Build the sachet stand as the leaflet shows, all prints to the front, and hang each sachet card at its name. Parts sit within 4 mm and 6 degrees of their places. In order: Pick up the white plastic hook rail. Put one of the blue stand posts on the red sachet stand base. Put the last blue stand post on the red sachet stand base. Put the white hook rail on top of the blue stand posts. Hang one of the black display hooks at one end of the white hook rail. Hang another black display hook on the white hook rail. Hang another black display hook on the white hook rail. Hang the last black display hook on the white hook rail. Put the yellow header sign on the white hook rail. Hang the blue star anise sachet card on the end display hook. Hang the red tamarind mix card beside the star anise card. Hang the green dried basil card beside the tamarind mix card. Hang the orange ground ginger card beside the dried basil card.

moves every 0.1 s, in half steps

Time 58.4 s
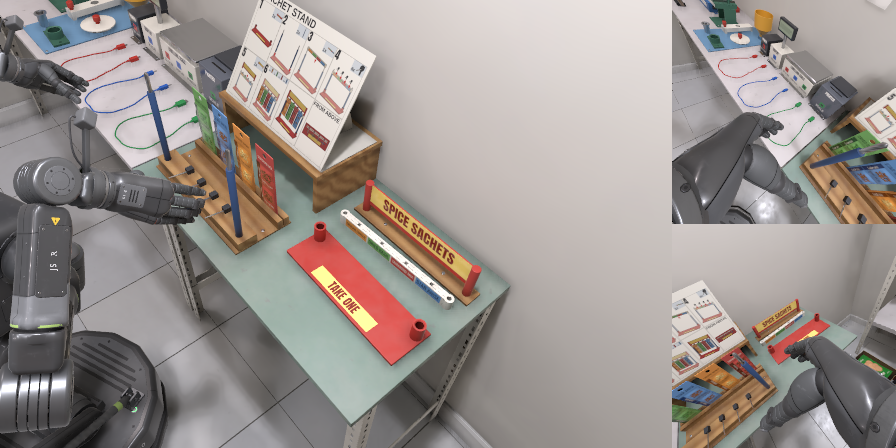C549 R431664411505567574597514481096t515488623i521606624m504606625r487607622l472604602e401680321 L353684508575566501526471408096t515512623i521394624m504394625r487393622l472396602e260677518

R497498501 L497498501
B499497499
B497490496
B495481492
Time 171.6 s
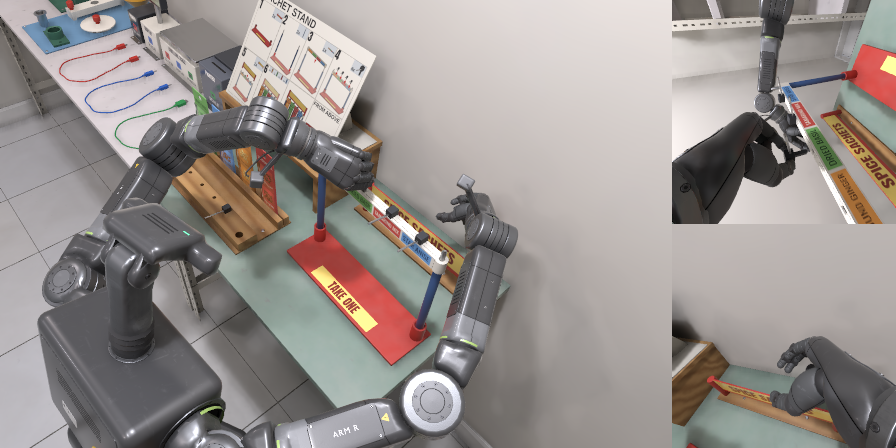C549 R570698435453571553576501565036t515521624i524572625m507572625r490540566l478539559e544688323 L521665425564557552437499578005t515468624i516441626m506455563r490458556l478458551e419677452

L495518506
L496516501496502498500
L496510498
hold
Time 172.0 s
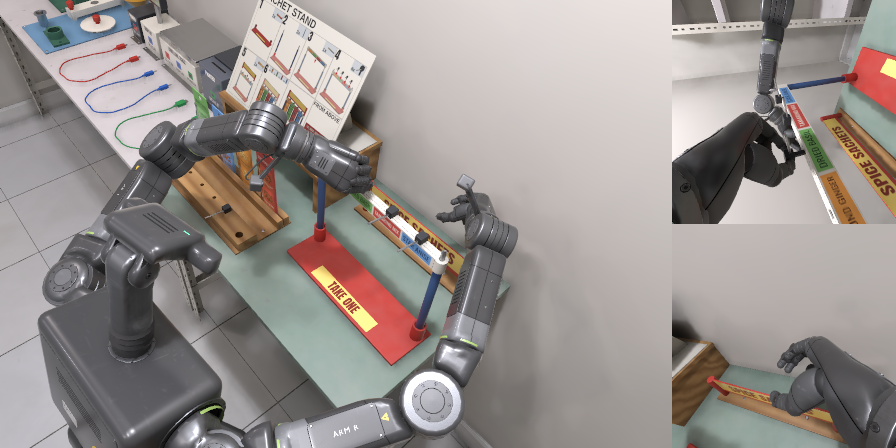C549 R570698435453571553576501565036t515521624i524572625m507572625r490540566l478539559e544688323 L520669426566557548439504579005t515468624i516441626m506455563r490458556l478458551e418681454

hold
hold
L497506500
L497516500
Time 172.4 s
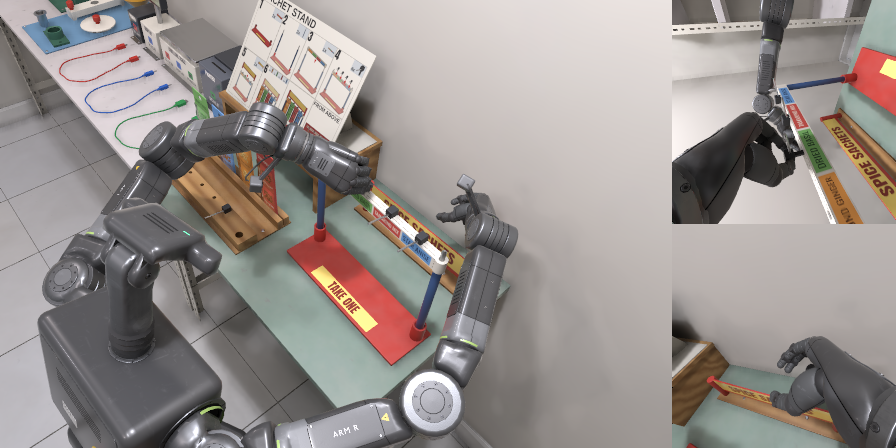C549 R570698435453571553576501565036t515521624i524572625m507572625r490540566l478539559e544688323 L520670426566557548439504579005t515468624i516441626m506455563r490458556l478458551e418681455

L497522500
L498520501
L497512500
hold
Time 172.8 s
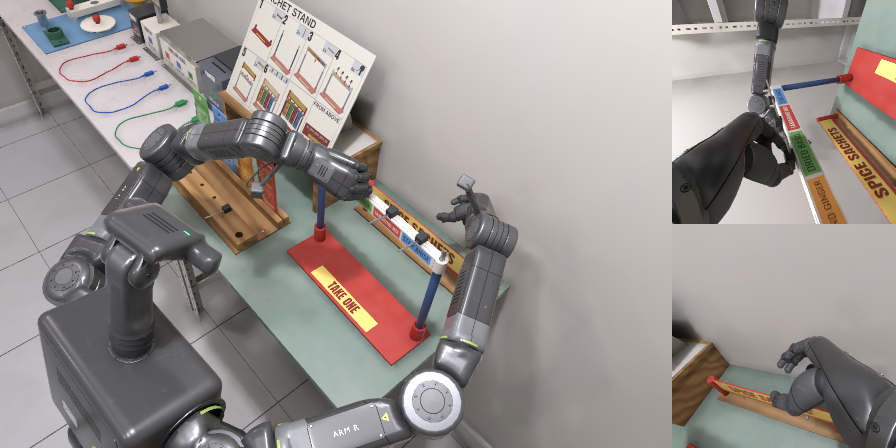C549 R570698435453571553576501565036t515521624i524572625m507572625r490540566l478539559e544688323 L520673426567557548439504579005t515468624i516441626m506455563r490458556l478458551e417683456

hold
Lt502493499i502509497r500499500
hold
Lt501496499i501504498
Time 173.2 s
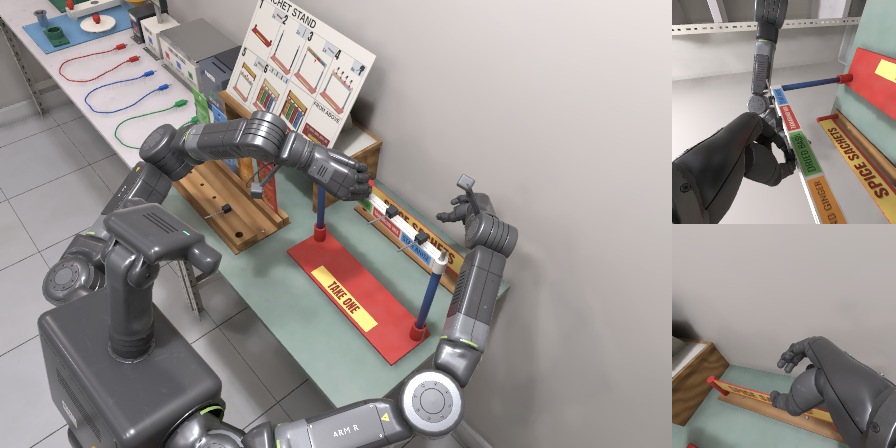C549 R570698435453571553576501565036t515521624i524572625m507572625r490540566l478539559e544688323 L520673426567557548439504579005t515468624i516442626m506455563r490457556l478458551e417683456

L497498500t500499499i499500500r500501500
Lt500500499i499499500
Lt500501500i499498500
L496496498t500502500i500498500
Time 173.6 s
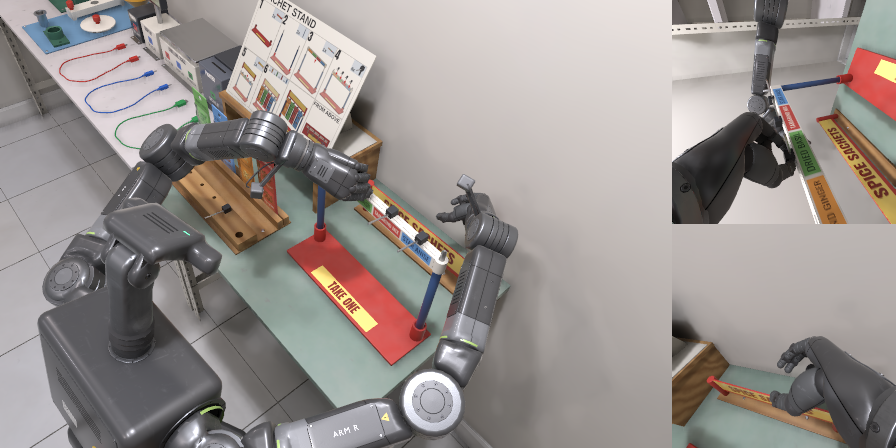C549 R570698435453571553576501565036t515521624i524572625m507572625r490540566l478539559e544688323 L520673426566557548439504579007t515470624i515440626m506455563r490458556l478458551e417683456

Lt500503500i500497500
Lt500509500i499490500m500502503r500500503l500501503
L496496501t500513501i499486500m500501504r500501504
L488490494t500509501m500501508r500503505l501502506
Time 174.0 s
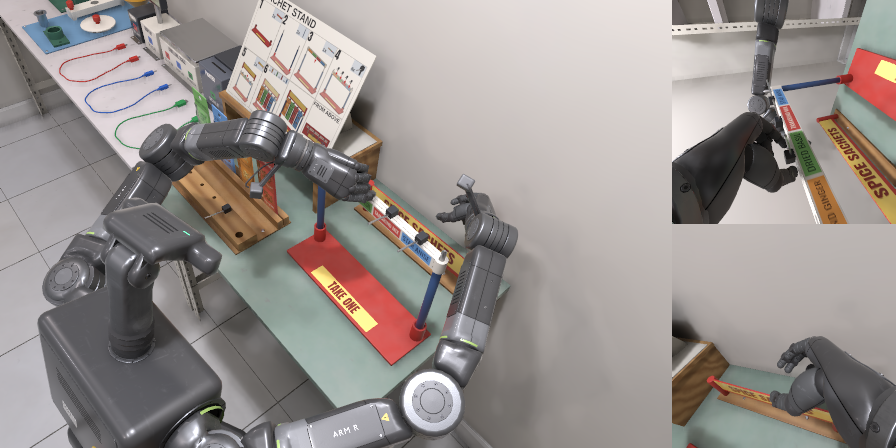C549 R570698435453571553576501565036t515521624i524572625m507572625r490540566l478539559e544688323 L520673425566557548439504579023t515480625i515428626m506456566r490459559l478459554e417683456

L475480486t500504500r500501506l500501503
L453468482499502498500m500500506l500500503
L428460487498504497500m500500504r500499503l500500502
L405472511493506493500r500500502e426512527
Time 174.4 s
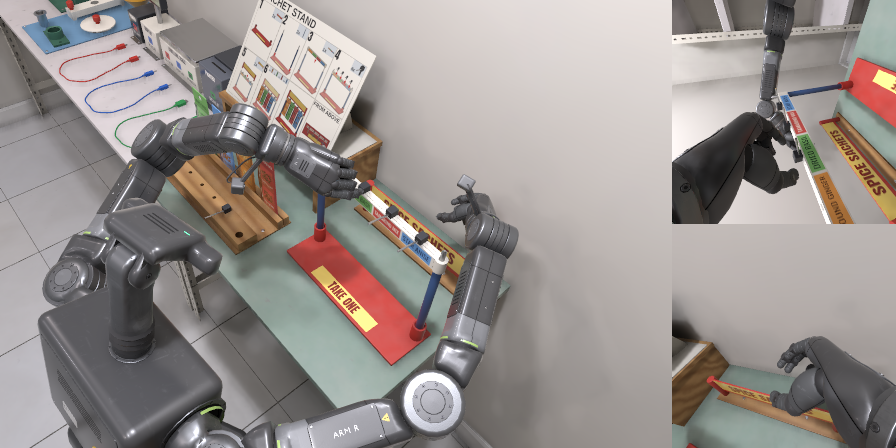C549 R570698435453571553576501565036t515521624i524572625m507572625r490540566l478539559e544688323 L510667423568557546441506580026t515481624i515424626m506457573r490460565l478460558e413681457

L392496542490508490500e397542538
L387528565490508492500l500500501e380570541
L391552572494506495500e373580531
L398572567498502497500e371582518
